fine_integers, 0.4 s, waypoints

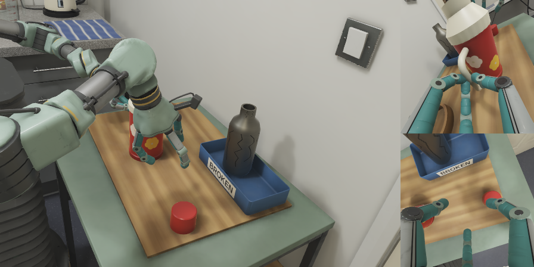R 432 -487 161, 38 -8 -92, -79 -56 -27, 80, tips 0 -48 146, 41 24 146, -42 24 146. L 498 -178 107, 30 -91 -27, -95 -31 0, 5, tips 0 17 145, 8 -5 145, -2 -5 143. Base. Camera 83 -1006 622, 53 65 -54, 81 -57 11
43187,-48678,16095,-26138,14205,-5684,7979,0,-4776,14625,4147,2376,14622,-4155,2429,14630,49803,-17841,10713,16694,-12118,12583,535,0,1657,14497,838,-507,14472,-217,-523,14267,0,0,0

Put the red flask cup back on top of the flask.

41226,-56416,9971,-27408,10592,-8343,8112,0,-4718,14611,4192,2378,14624,-4134,2423,14625,49826,-17825,10711,16693,-12155,12611,1071,-300,-580,13182,-159,1717,13193,1462,792,12704,0,-14,-3
